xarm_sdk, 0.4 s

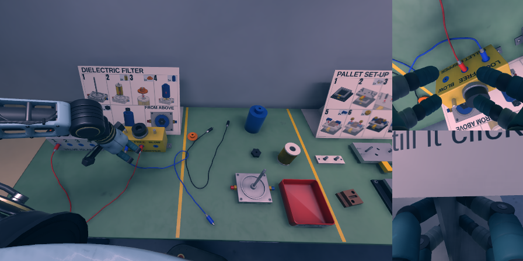R 102 -746 310, 7 -100 -2, -85 -5 -52, 0, tips 19 -9 130, 19 4 131, -19 7 131, -19 -5 131. L 354 339 166, 24 8 -97, 25 96 14, 36, tips 19 26 110, 19 -26 110, -19 -25 110, -19 26 110. Base. Camera 121 22 664, 60 17 -79, 28 -96 0
right.set_servo_cartesian([102.3, -745.6, 309.6, -91.9, -58.6, -174.4])
right.set_gripper_position(0)
right.move_thumb(18.5, -8.7, 130.3)
right.move_index(18.6, 4.1, 130.6)
right.move_middle(-18.6, 7.1, 130.5)
right.move_ring(-18.6, -5.3, 130.8)
left.set_servo_cartesian([353.9, 338.8, 166.1, 172.0, 12.0, 163.5])
left.set_gripper_position(271)
left.move_thumb(18.6, 25.9, 110.2)
left.move_index(18.6, -26.0, 110.3)
left.move_middle(-18.6, -25.4, 109.9)
left.move_ring(-18.6, 25.5, 109.8)
base.move(0.0, 0.0, 0.0)

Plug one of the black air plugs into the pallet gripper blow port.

right.set_servo_cartesian([102.2, -745.3, 310.6, -91.2, -58.1, -175.1])
right.move_thumb(18.8, 15.3, 115.4)
right.move_index(18.6, -20.0, 115.6)
right.move_middle(-18.6, -26.0, 107.5)
right.move_ring(-18.6, 24.5, 108.9)
left.set_servo_cartesian([353.6, 339.7, 166.3, 172.0, 12.0, 163.6])
left.set_gripper_position(273)
left.move_thumb(18.5, 26.2, 110.3)
left.move_index(18.6, -26.4, 110.4)
left.move_middle(-18.6, -25.6, 110.0)
left.move_ring(-18.6, 26.4, 109.9)
base.move(40.0, -48.0, -2.0)
